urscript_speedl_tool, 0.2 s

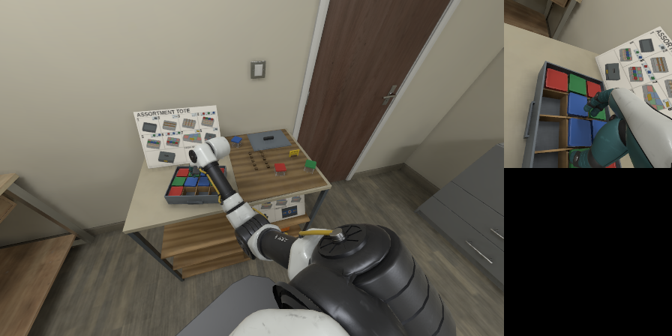R -218 553 514, 0 100 4, -89 -2 45, 66, tips 15 7 125, 24 88 126, 7 87 125, -10 40 66, -21 39 59. Base. Head -40 43. Camera 661, 1 69 72, 100 -1 0

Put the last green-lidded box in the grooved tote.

speedl(in_tool([-0.168, -0.174, -0.004, 0.01, -0.01, 0.64]), a=5)
rq_move(79)
set_thumb([0.000, 0.000, 0.000])
set_index([0.000, 0.000, 0.000])
set_middle([0.000, 0.000, 0.000])
set_ring([0.000, 0.000, 0.000])
set_little([0.000, 0.000, 0.000])
set_base([0.000, 0.000, 0.00])
set_head([0.00, 0.00])
